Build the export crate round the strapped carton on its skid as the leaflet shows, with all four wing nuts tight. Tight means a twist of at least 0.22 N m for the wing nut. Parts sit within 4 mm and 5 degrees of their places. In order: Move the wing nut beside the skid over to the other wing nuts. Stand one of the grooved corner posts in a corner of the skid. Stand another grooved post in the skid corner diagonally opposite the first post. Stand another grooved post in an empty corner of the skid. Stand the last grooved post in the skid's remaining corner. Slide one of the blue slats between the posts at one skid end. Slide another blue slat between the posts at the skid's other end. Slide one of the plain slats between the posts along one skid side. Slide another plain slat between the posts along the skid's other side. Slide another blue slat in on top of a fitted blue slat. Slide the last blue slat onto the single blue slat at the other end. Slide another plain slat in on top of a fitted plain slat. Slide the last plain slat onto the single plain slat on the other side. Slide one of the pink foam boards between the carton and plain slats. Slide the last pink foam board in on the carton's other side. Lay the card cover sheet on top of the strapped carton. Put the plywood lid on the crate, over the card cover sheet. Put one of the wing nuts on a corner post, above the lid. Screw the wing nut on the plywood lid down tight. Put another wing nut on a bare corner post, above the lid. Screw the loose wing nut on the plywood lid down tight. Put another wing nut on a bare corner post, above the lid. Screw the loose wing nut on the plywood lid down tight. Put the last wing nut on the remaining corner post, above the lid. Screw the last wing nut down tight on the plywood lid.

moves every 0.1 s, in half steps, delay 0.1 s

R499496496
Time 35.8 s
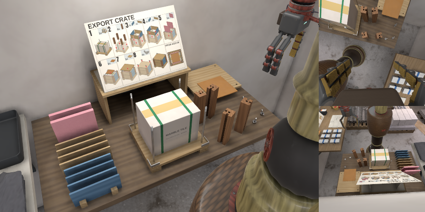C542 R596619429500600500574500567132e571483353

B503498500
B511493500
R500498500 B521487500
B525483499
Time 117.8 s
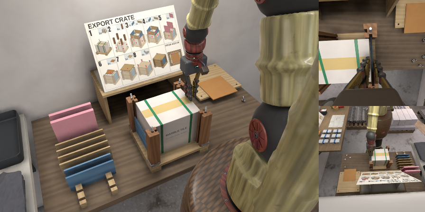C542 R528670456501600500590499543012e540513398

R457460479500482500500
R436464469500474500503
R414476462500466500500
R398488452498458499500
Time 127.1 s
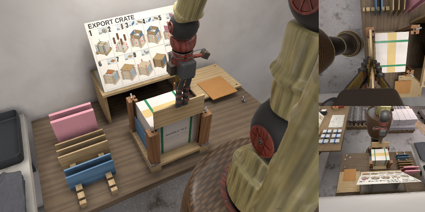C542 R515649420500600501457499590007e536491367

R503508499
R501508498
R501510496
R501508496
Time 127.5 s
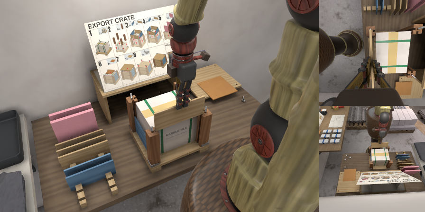C542 R515651420500600500457500590007e535493369

R501506496
hold
hold
hold
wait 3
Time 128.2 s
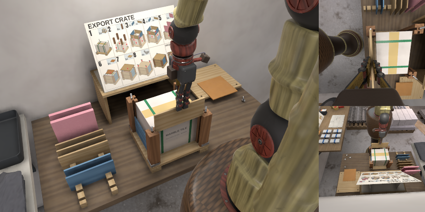C542 R515652420500600500457500590007e535493370

R501496496
hold
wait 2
R501504498
R501516498502500501500
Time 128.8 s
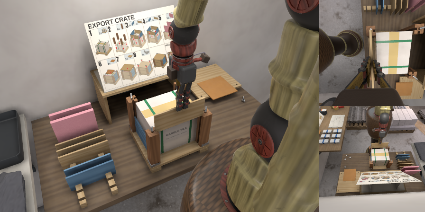C542 R515653420500600500457500590007e535493370

R501538498505500504500
R501558498511500506500
R502576494516500508500
R501580496520500509500e486552542
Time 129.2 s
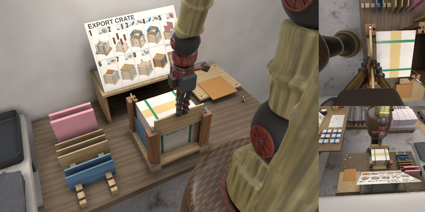C542 R515662420497600505457495590007e534497374

R501578496520500509500
R503570497516500508500
R503568497513500505500
R501572496509500503500
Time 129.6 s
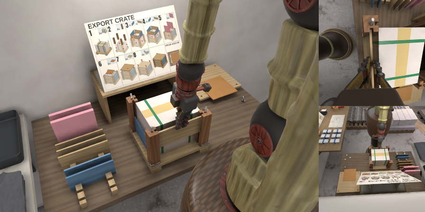C542 R515678420492598516457483589008e533509377

R499574496
R499564497
R500546500
R501526498
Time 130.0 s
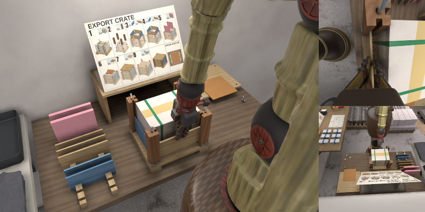C542 R515692419492598518458480588008e534525374

R501510498501500503505
hold
R501496498502500501500
hold
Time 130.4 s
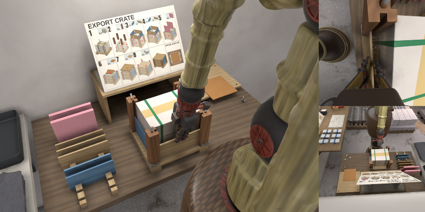C542 R515695419491598519458479588008e535529372

hold
hold
hold
hold
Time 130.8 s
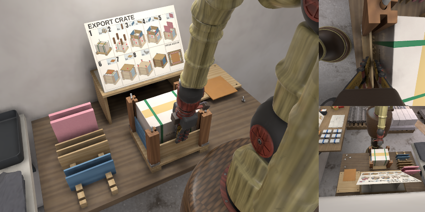C542 R515695419491598519458479588013e535529372

hold
R501490496
R505478493496500499500
R506456489492500497500
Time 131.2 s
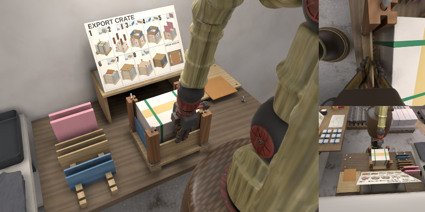C542 R515693419491598518458480588013e535527373

R506438487487500494500
R507418486484500492500
R508406484482500492500e489408526
R507392486482500492500
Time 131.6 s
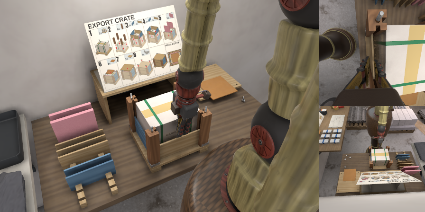C542 R516678417495599509457490590013e531509381

R506380483484500492500
R488386485487500495500
R467406493491500497500
R439442498
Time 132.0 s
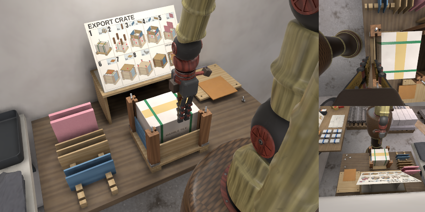C542 R514657414499600501457498590013e534496369

R416470503496500499503
R396502500
R379522502500500500504
R371536500
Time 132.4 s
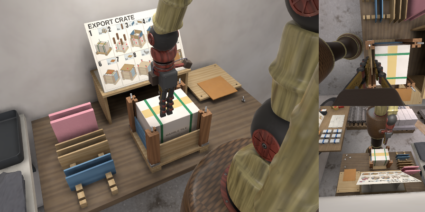C542 R494656415500600500457500590013e524497369

R367540498499500502506
R367540498
R367542498
R367542500
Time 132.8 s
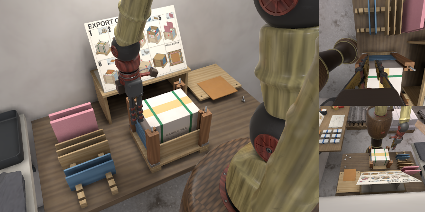C542 R468664415501600500457501590019e507507373

R367542500
R368542501
R368542503501500504503
R377550502
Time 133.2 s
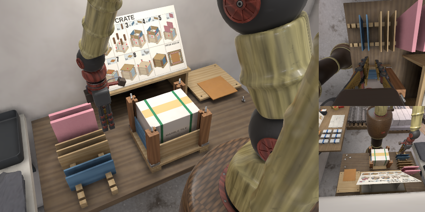C542 R441673415501600499457501590019e490521375

R389556502
R411566501
R430570501
R453570501
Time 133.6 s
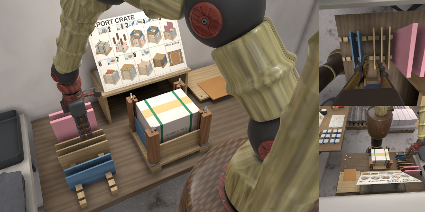C542 R421686415501600499457501590022e477537376

R473562499
R490548499
R498532499
R502516501
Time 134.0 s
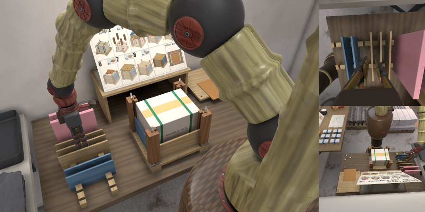C542 R417696415500600499457501590022e474545377

hold
hold
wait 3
R504496501
hold
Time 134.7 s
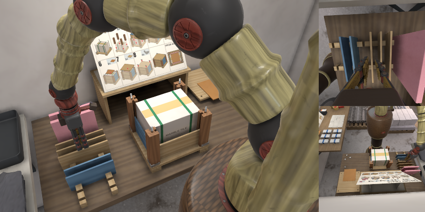C542 R417698415500600500457500590022e473547378

hold
hold
R503504499
R503512499
R503522499
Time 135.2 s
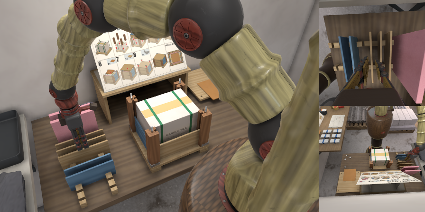C542 R417699415500600500457500590022e473548378

R502528501502500501484
R503526499
R503518499
hold
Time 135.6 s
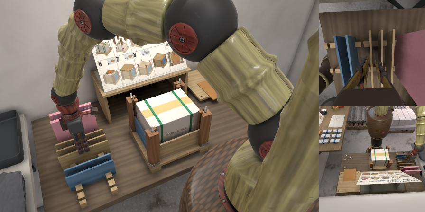C542 R417705415500600500457499590022e472553379

R504500499
hold
hold
hold
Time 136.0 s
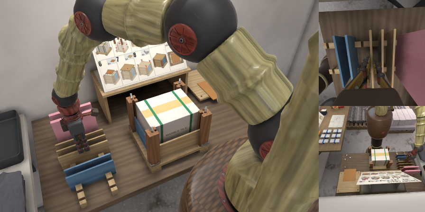C542 R417705415499600500457499590008e472553379

hold
hold
R503486499
R503474499
R502452501
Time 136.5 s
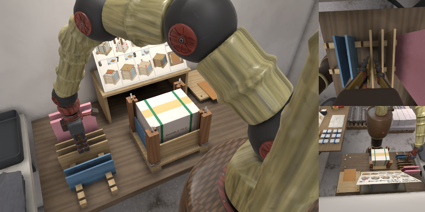C542 R417704415499600500457499590007e472551378

R504434499
R502406501
R504386499
R503370503
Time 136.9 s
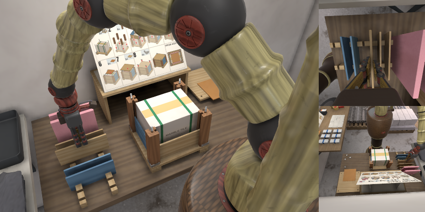C542 R417690415499600501457499590007e476538376

R509364505
R521370514
R535380523
R555398536
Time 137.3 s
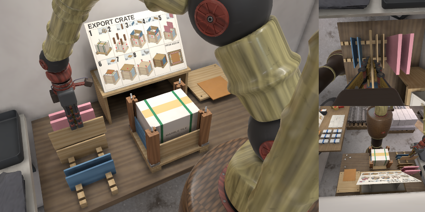C542 R420665417499600501457499590007e485521372

R572412548
R590428559
R602438567
R610446572
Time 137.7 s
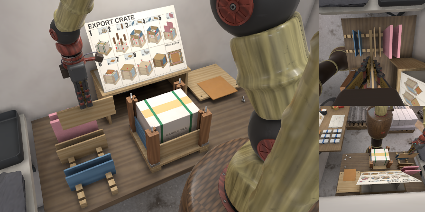C542 R434649427499600501457499590007e497510374

R614448575
R615448576
R614448575
R614450574
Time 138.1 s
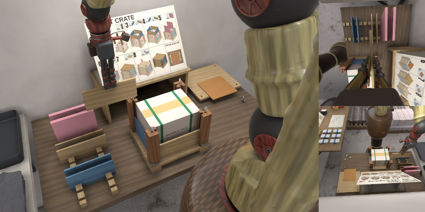C542 R456639442498600500457499590007e511503378

R614450575503500499500
R610454574
R604466568
R590490559
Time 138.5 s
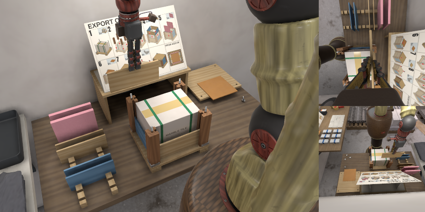C542 R477630457498600501457498590007e522500382

R573516546
R552544533
R535560521
R518566510
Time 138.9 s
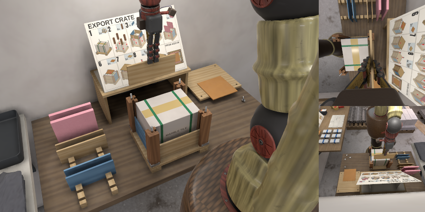C542 R491635466498600500457499590007e526505389

R506562500
R499548496
R499528496
R501510498
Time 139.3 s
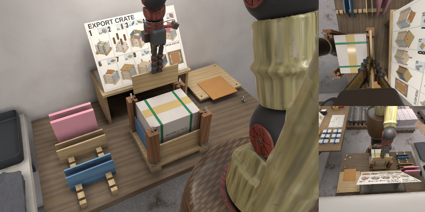C542 R492647467499600500457499590007e525509392

hold
hold
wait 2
R499496496
R498496495
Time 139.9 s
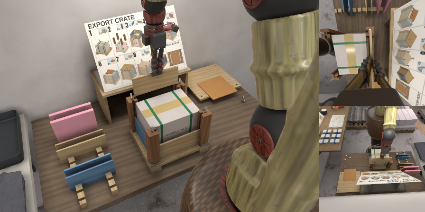C542 R492648467499600501457499590007e524510393

R496496494
R498496495
hold
hold
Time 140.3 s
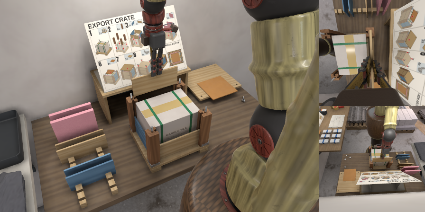C542 R492648467499600501457499590007e524510393

R501498496500498500500
R501502496
R501506496
R501508496501500498500
R499508496
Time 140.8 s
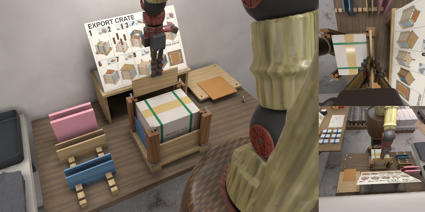C542 R492650467499600501456499590007e524511393

R499508497
R499506497
R501504498
hold
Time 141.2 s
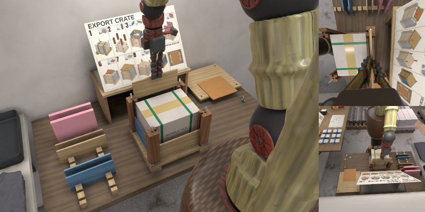C542 R492652467500600501456499590007e523512394

hold
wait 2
R501498496
R501504496
R501516496498500499500
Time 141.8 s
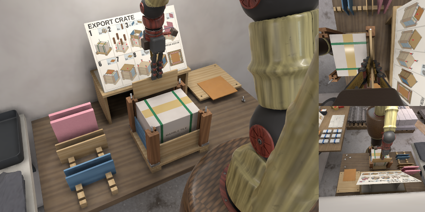C542 R492653467500600501456499590007e523512394

R499536497494500498500
R498556499489500496500
R498576499484500492500
R500586500480500491500
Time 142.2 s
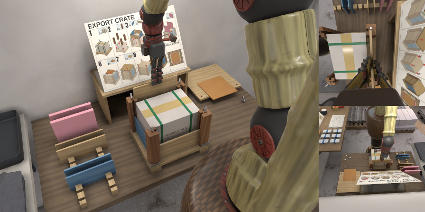C542 R491663467503600494456506590007e520522401

R501590496480500491500
R501588498484500492500
R501586496491500495500
R501582496497500497500
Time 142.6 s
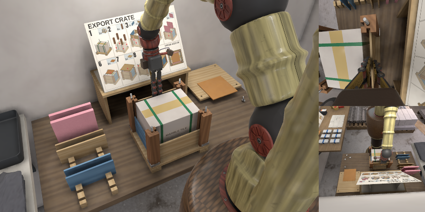C542 R491680467508598483457519588008e517536409

R501568496
R499552496500500500500
R501530496
R501516496500500500505
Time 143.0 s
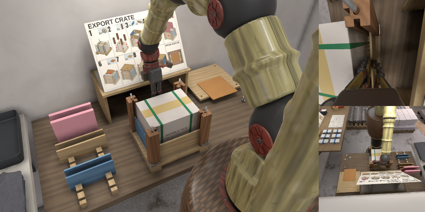C542 R491694467509598482457520588008e515549414

hold
hold
hold
hold
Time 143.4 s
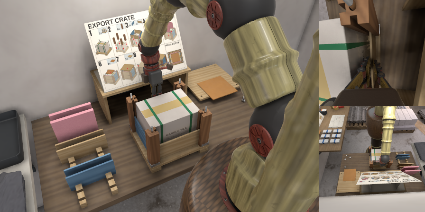C542 R492695467509598482457520588013e515550414

hold
hold
hold
R500486500
R497474501
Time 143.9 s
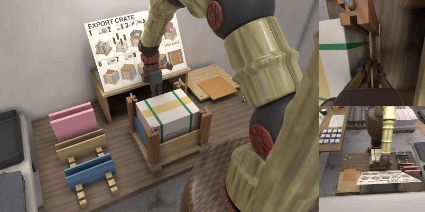C542 R492695467509598482457520588013e515550414

R496452505
R493432508
R491406514
R487390512
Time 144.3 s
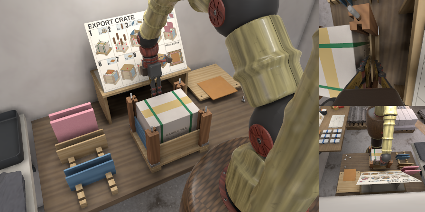C542 R491685469509598482457520588013e515544413

R480386504500500500500
R470392490502500501500
R459412467502500501500
R446436441504500501503
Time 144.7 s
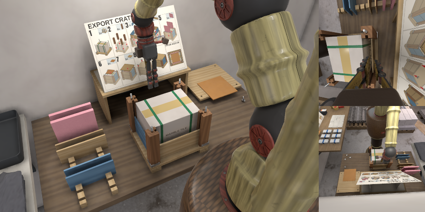C542 R486664469508598484457518588013e516531407

R434464416504500501500
R425482400505500504504
R419498387505500504500
R416504382507500505505
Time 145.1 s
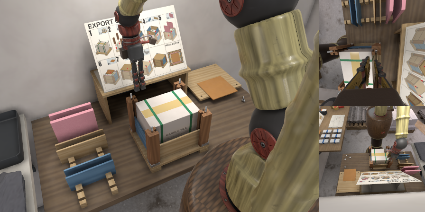C542 R471658450506599488457514589017e509518393

R415506379507500505500
R415506379507500505500
R417506380505500504500
R417508380504500506503
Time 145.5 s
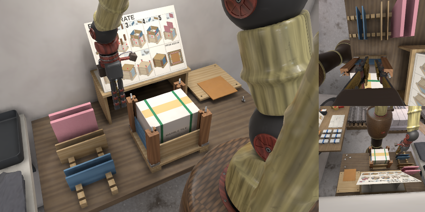C542 R456659428504600493456508590018e502514382

R418508383506500506500
R419512385506500506500
R428524397504500506500
R437542413503500503500
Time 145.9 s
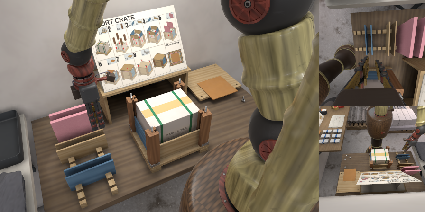C542 R437663403501600499456502590021e491512366

R453566433503500503500
R465586450
R481600470
R493606485
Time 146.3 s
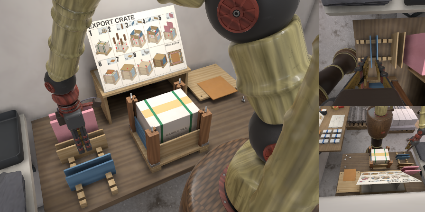C542 R429679391501600500456500590021e481523363

R499596496
R503580499
R503552503
R506532500
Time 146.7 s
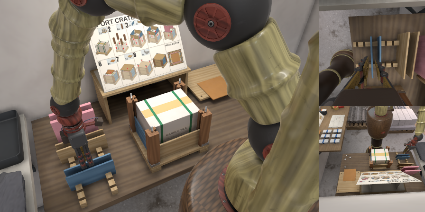C542 R429695390500600500456500590021e476533365

R504512501
hold
R502498501
hold
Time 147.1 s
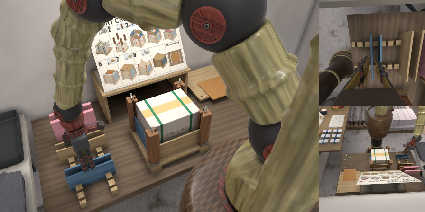C542 R429698391500600500456500590021e474537366

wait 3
R506496502
hold
R506496502
hold
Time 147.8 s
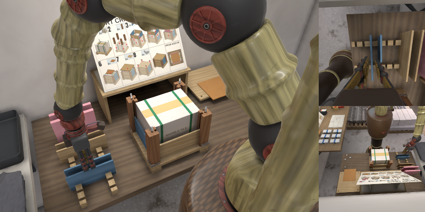C542 R429698391500600500456500590021e475537366

hold
hold
R503504499
R503512499502502501500
R503522499
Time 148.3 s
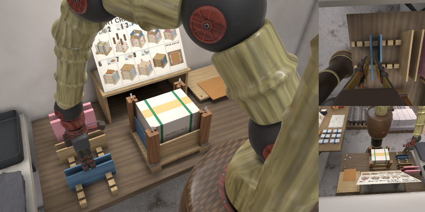C542 R429699391500600500456500590021e474538367

R503528499500502500485
R503526499500500500500
R502518501
R502508501
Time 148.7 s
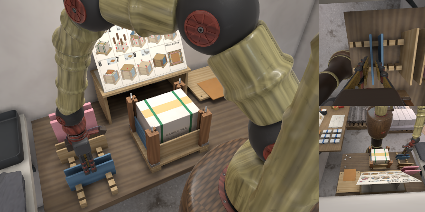C542 R429705391500600500457500590021e472543367

hold
hold
hold
hold
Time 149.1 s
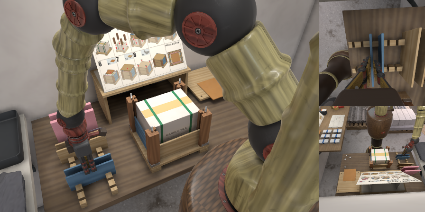C542 R429706391500600501457499590008e472543367

hold
hold
R503486499
R503474499
R503450499
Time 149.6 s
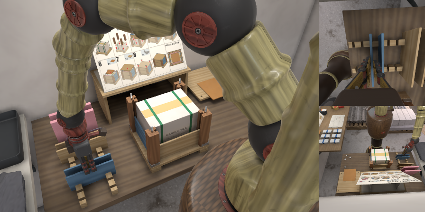C542 R429705391500600501457499590007e473541367

R504430501
R507408505500504500500
R514394509500510500500
R526382517500520500500
